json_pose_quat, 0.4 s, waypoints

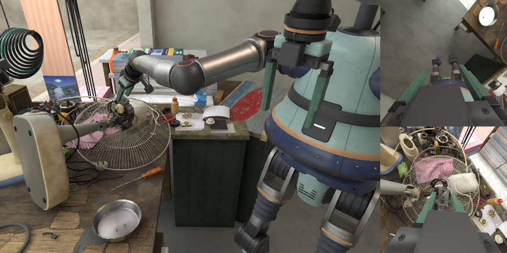R 297 -705 260, 1 -62 -79, -98 -15 11, 38. L 347 -2 483, 0 0 -100, 0 -100 0, 80. Camera 786 185 723, -59 -61 -53, -72 70 1
{"right": {"position": [0.297, -0.705, 0.260], "rotation": [0.249, 0.728, -0.603, 0.211], "gripper": 0.038}, "left": {"position": [0.347, -0.002, 0.483], "rotation": [0.000, -1.000, 0.000, 0.000], "gripper": 0.080}}

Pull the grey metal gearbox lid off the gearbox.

{"right": {"position": [0.296, -0.707, 0.256], "rotation": [0.251, 0.732, -0.598, 0.211], "gripper": 0.025}, "left": {"position": [0.348, -0.002, 0.483]}}
